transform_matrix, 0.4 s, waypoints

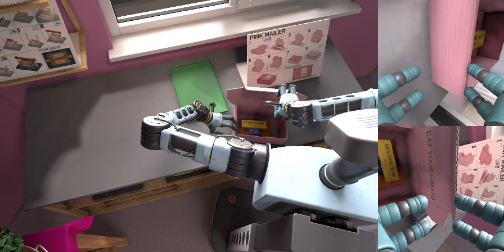R 411 90 1060, 66 13 -74, 74 8 67, 28, tips 19 -22 109, 19 22 109, -19 22 109, -19 -22 109. L 347 263 836, 10 -73 -68, 9 -67 73, 57, tips 19 41 126, 19 -32 117, -19 -32 117, -19 41 126. Base. Camera -185 318 1956, 41 10 -91, 23 -97 -1
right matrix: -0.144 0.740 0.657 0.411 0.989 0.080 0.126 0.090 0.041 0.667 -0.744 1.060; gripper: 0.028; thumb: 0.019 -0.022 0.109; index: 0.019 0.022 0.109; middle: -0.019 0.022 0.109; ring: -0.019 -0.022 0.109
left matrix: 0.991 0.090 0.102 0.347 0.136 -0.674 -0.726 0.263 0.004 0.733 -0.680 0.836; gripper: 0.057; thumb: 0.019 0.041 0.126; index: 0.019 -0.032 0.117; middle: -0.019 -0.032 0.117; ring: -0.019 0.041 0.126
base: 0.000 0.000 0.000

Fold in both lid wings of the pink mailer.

right matrix: -0.124 0.955 0.268 0.440 0.924 0.013 0.382 0.003 0.361 0.295 -0.884 1.054; gripper: 0.027; thumb: 0.019 -0.023 0.109; index: 0.019 0.022 0.108; middle: -0.019 0.021 0.108
left matrix: 0.943 -0.327 0.060 0.371 -0.192 -0.684 -0.704 0.301 0.271 0.652 -0.708 0.908; gripper: 0.036; thumb: 0.019 0.033 0.121; index: 0.019 -0.022 0.109; middle: -0.019 -0.021 0.109; ring: -0.019 0.030 0.119
